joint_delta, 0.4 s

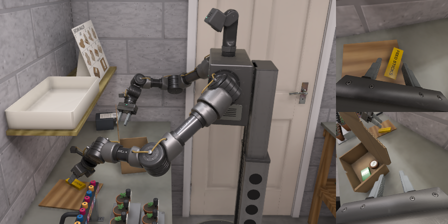R joints 49 32 -40 78 -71 -1 39, 608 -156 135, 19 73 -65, 96 -27 -2, 40. L joints 46 37 -47 73 -45 -28 65, 699 301 62, 59 -24 -77, -39 -92 -1, 56. Torso joints 799. Camera 141 1475 871, 11 -92 -37, -99 -13 1

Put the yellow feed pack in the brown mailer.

R500500500501500500501500 L526498494473447552468500
